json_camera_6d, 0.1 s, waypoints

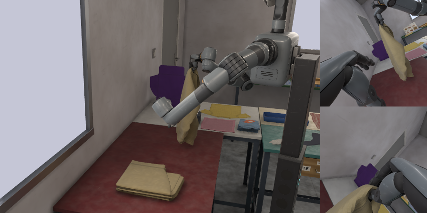R 193 -230 1964, -18 67 72, -27 -74 62, 1, tips 14 35 124, 24 50 125, 6 55 126, -13 48 121. L 42 47 1610, 11 65 75, 5 75 -66, 96, tips 17 13 122, 29 -106 123, 6 -107 125, -18 -107 121. Base. Camera 911, 3 -95 -32
{"right": {"position": [0.193, -0.230, 1.964], "rotation": [-0.947, 0.079, -0.311, -0.265, -0.737, 0.622], "gripper": 0.001, "thumb": [0.014, 0.035, 0.124], "index": [0.024, 0.050, 0.125], "middle": [0.006, 0.055, 0.126], "ring": [-0.013, 0.048, 0.121]}, "left": {"position": [0.042, 0.047, 1.610], "rotation": [0.993, -0.111, -0.051, 0.050, 0.750, -0.659], "gripper": 0.096, "thumb": [0.017, 0.013, 0.122], "index": [0.029, -0.106, 0.123], "middle": [0.006, -0.107, 0.125], "ring": [-0.018, -0.107, 0.121]}, "base": [0.000, 0.000, 0.000]}

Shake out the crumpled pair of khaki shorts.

{"right": {"position": [0.192, -0.231, 1.962], "rotation": [-0.942, 0.077, -0.328, -0.274, -0.739, 0.616], "gripper": 0.000, "thumb": [0.021, 0.069, 0.109], "index": [0.022, 0.030, 0.115], "middle": [0.006, 0.041, 0.119], "ring": [-0.013, 0.047, 0.121]}, "left": {"position": [0.042, 0.047, 1.609], "rotation": [0.993, -0.097, -0.060, 0.034, 0.755, -0.655], "gripper": 0.096, "thumb": [0.017, 0.013, 0.122], "index": [0.029, -0.106, 0.123], "middle": [0.006, -0.107, 0.125], "ring": [-0.018, -0.107, 0.121]}, "base": [0.000, 0.000, 0.000]}
